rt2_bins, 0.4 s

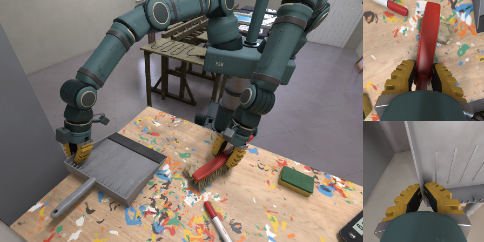R 736 -465 842, 33 -8 -94, 23 97 0, 1. L 621 -34 869, 30 -22 -93, -58 -81 0, 31. Camera 1030 -90 1323, -75 -16 -64, -26 96 7

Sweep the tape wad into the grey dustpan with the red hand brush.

0 128 128 128 128 128 128 255 110 102 128 127 128 96 240
